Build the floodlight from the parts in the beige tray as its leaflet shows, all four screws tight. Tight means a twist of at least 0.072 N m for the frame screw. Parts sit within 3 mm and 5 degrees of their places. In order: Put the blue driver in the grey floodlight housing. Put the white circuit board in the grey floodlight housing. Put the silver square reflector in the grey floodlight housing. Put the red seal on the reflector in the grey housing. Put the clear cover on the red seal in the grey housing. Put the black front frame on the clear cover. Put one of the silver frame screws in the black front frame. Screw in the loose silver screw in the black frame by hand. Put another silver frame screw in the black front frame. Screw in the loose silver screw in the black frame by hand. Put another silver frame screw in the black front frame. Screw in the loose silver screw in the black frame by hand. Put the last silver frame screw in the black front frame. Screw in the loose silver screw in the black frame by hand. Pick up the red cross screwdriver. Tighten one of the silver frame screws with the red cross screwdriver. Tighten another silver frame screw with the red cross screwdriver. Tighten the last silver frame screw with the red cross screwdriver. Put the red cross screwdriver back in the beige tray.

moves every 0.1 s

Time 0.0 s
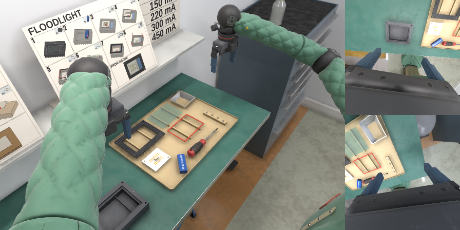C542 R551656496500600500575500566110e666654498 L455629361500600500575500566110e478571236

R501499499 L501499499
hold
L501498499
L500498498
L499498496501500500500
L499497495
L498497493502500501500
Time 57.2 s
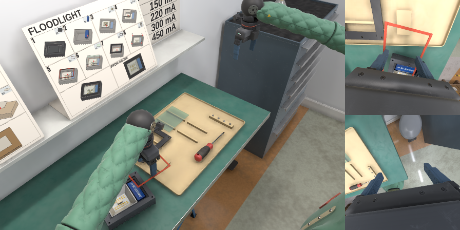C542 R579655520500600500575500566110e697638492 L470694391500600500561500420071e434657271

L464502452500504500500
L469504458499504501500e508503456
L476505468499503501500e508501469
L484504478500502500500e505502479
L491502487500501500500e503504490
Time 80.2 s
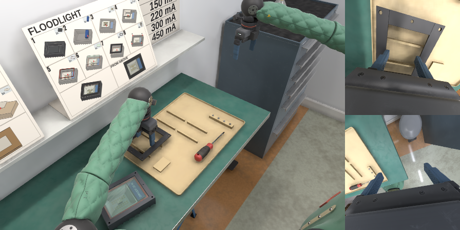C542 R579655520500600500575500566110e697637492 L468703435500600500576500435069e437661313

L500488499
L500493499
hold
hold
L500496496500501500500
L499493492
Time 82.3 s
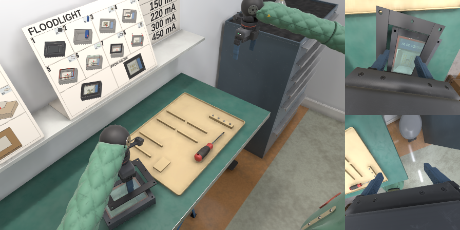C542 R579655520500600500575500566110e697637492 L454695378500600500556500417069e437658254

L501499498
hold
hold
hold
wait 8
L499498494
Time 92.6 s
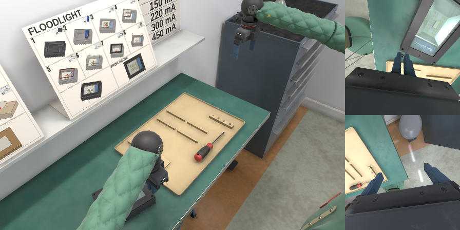C542 R579655520500600500575500566110e697637492 L478692369501600500429500570008e438652250

hold
L500499498
hold
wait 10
L501498500
hold
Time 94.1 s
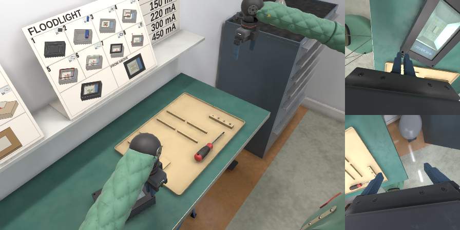C542 R579655520500600500575500566110e697637492 L478693368500600500427500568008e439652249

hold
hold
L501503500
L501507500
L501509500
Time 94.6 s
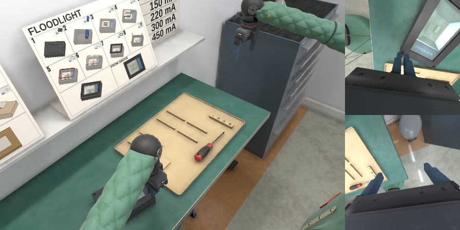C542 R579655520500600500575500566110e697637492 L478695368500600500427500568008e438653249

L501508500
L501507499
L500506499
L500503499
hold
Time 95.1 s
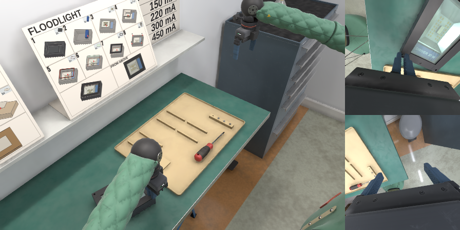C542 R579655520500600500575500566110e697637492 L478698368500600500427500568008e438655249

hold
L501498500500523501500e498499504
L501499500500546501500
L501499500500554500500
L500498499500556499500e499503502
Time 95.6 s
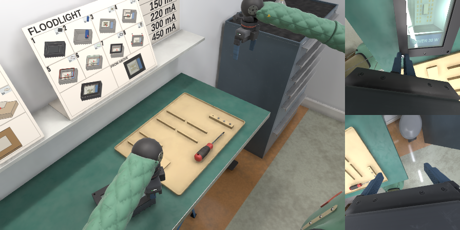C542 R579655520500600500575500566110e697636492 L478698368500600500484500599008e438655249

L500498499500555499500
L500499500500554500500
Re495501501 L500499500501555500500e499501504
L500498500501554500500
L500498500500556500500
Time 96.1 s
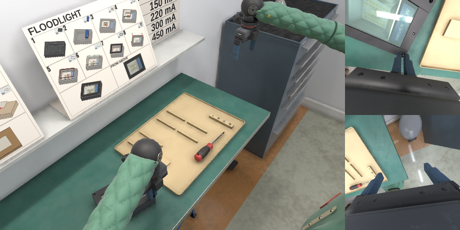C542 R579655520500600500575500566110e697637492 L478699368500600500577500564008e438655249

L501499500500555500500
L501499500501555500500e499502503
L501498500501555500500
L501498500500554500500
Re493501502 L501498500500554500500e499501505
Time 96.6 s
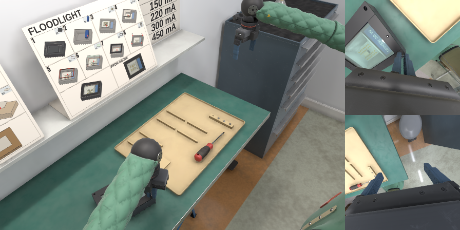C542 R579655520500600500575500566110e697636492 L478699368500600499594500465008e438657249

L501498500501555500500
L502498500501554500500
Re495501501 L502498500500555500500e499502505
L502498500500556500500
L502498500500554500500
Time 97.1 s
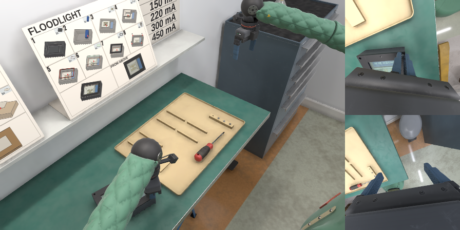C542 R579655520500600500575500566110e697636492 L478699368500600500516500401008e438657249

L502498499500556500500e499502504
L502498499500555499500
L502498499500556499500
L502498499500554500500e499503503
L502499499500554500500
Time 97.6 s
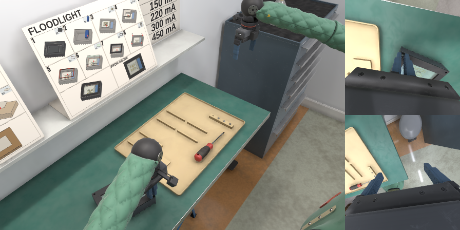C542 R579655520500600500575500566110e697636492 L478699368499600500422500437008e438658249

L502499499500555499500
L502499499500554499500e498502504
L501499499500554500505
L501498498500539500500
L501498498500515500500
